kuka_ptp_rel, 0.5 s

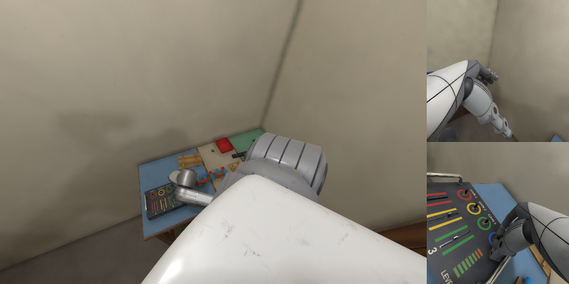R joints -11 12 -20 108 -10 -61 31, 465 -263 45, 0 0 -100, 99 -14 0, 2, tips 18 39 122, 19 64 123, 7 49 67, -11 46 61. L joints -21 79 95 122 -75 98 -105, 280 418 756, 50 -55 -67, -80 -60 -11, 104, tips 9 10 133, 25 -112 135, 7 -113 135, -11 -113 131. Torso joints 907. Base. Head -58 47. Camera 94 -65 823, 36 -57 -74, -84 -54 0

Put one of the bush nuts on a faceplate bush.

R: PTP_REL {A1 0.04, A2 0.06, A3 0.03, A4 0.07, A5 0.09, A6 -0.08, A7 -0.02}
R: GRIP(3.9)
R: SET_thumb({thumb_x 0.1, thumb_y -7.2, thumb_z 1.9})
R: SET_index({index_x -0.8, index_y 6.9, index_z 2.2})
